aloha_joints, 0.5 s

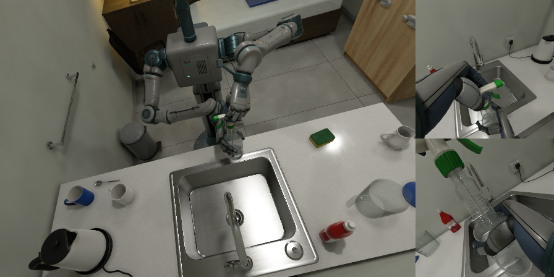R joints 59 17 104 108 -32 82 -57, 568 164 148, 51 79 -33, 85 -52 8, 54, tips 16 12 121, 21 84 123, 3 79 124, -13 94 121, -29 89 104. L joints 141 58 66 105 -55 -68 80, 554 127 336, 5 -50 -87, -100 -7 -2, 10, tips 16 -36 121, 21 -61 122, 5 -60 122, -13 -60 119, -27 -60 108. Torso joints 830. Camera 1036 147 961, -53 -12 -84, 5 98 -17
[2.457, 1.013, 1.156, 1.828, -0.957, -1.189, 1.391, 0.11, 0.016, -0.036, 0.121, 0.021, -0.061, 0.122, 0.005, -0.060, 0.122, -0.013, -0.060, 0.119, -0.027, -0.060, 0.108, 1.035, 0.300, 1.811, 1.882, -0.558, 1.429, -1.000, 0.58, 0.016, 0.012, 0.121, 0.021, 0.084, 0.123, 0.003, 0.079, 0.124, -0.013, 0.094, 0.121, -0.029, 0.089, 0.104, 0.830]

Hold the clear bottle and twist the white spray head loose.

[2.648, 0.848, 0.992, 1.922, -1.150, -1.373, 2.189, 0.00, 0.022, -0.076, 0.095, 0.020, -0.035, 0.112, 0.005, -0.049, 0.117, -0.012, -0.054, 0.117, -0.027, -0.060, 0.108, 1.097, 0.109, 1.722, 1.746, -0.881, 1.949, -1.078, 0.43, 0.009, 0.046, 0.113, 0.020, 0.071, 0.123, 0.004, 0.071, 0.122, -0.013, 0.094, 0.121, -0.022, 0.079, 0.106, 0.830]
